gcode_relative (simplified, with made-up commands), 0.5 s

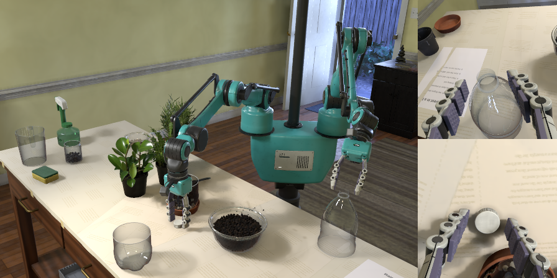R 747 -465 27, 0 0 -100, -59 -80 0, 52. L 796 53 205, 77 -34 -53, -40 -92 0, 56. Camera 1992 -287 833, -92 -6 -38, -7 100 1

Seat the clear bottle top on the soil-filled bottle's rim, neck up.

T1 G91 G1 X0.4 Y-0.2 Z-1.2 A0.0 B0.0 C0.0 S27.1
T2 G91 G1 X9.6 Y-4.1 Z-6.6
